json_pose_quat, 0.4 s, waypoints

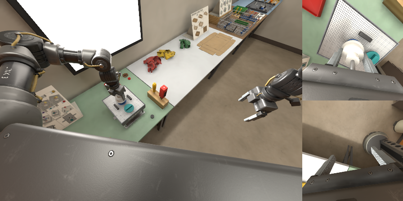R 419 -440 1127, 0 0 -100, -100 6 0, 110. L 462 278 1021, 0 0 -100, -31 -95 0, 59. Base. Camera 118 9 1601, 51 8 -86, 15 -99 0
{"right": {"position": [0.419, -0.440, 1.127], "rotation": [0.002, 0.684, -0.729, -0.001], "gripper": 0.110}, "left": {"position": [0.462, 0.278, 1.021], "rotation": [0.001, 0.987, -0.158, 0.000], "gripper": 0.059}, "base": [0.000, 0.000, 0.000]}

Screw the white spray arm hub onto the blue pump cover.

{"right": {"position": [0.419, -0.439, 1.127]}, "left": {"position": [0.462, 0.278, 1.004], "gripper": 0.050}}
